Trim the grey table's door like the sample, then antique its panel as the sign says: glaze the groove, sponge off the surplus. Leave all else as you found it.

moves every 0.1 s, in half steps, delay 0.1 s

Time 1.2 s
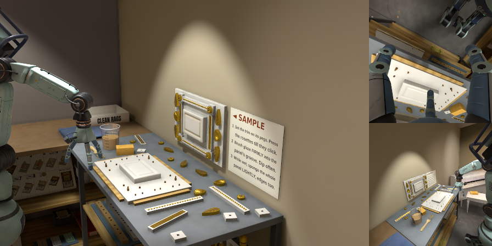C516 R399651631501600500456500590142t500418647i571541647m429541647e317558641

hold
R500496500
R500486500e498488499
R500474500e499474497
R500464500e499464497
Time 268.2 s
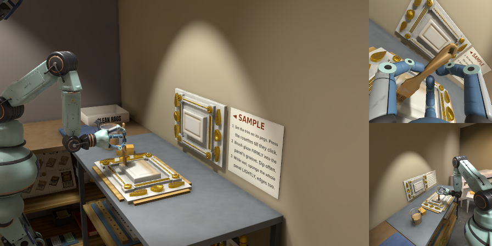C516 R433641685587503549548478415022t500478633i513513631m485508630e372553661

R499498502481500489500
R499500502481500489500
R500500500488500493500
hold
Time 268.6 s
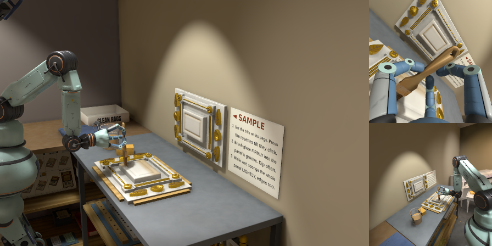C516 R432641685588503548546463419022t500478633i512514631m485507630e372553662

hold
hold
R501502498
R506502494t500505497i502496500m503497498
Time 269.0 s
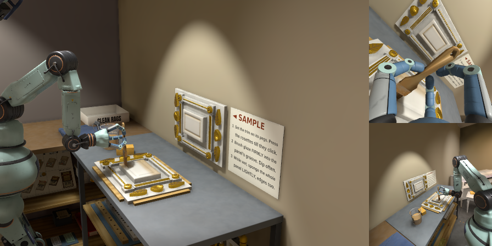C516 R433641685588503548546462419022t500478633i512514631m485507630e372553662

R508502490
R509500487
R512502482
R513502477497500501500
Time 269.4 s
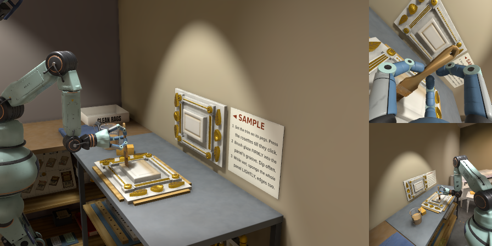C516 R434641683588503548546463419022t500478633i512513631m486507630e371553661

R515502474
R515502472
R515502472
R515500472
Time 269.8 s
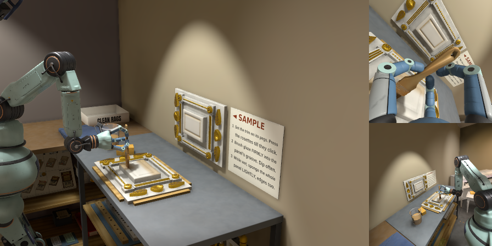C516 R437641677587503548546462420022t500478633i512514631m486507630e371553657

R515502474
R515502472
R516502470
R518500471m501498499
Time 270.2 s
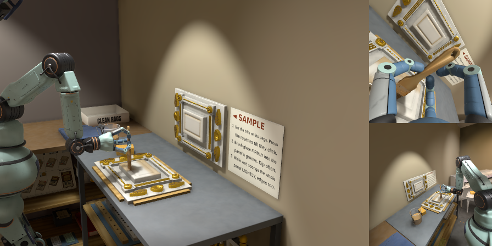C516 R441641671588503548546462420022t500478633i512514631m486507630e370554654

R515500472
R515502472
R515502472
R515502472
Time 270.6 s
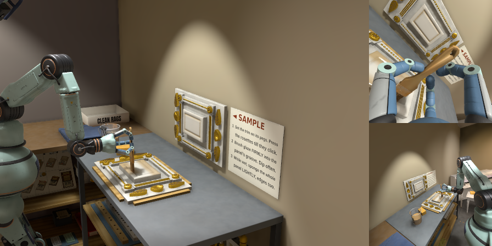C516 R444641665587503548546462420022t500478633i512514631m486507630e370555650

R515500472
R517500473
R517502473
R515502472
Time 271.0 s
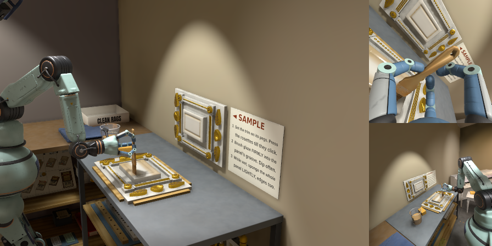C516 R447641659587504548546462420021t500478633i512514631m486507630e369557647

R515500472
R515500472
R514502475
R510502482
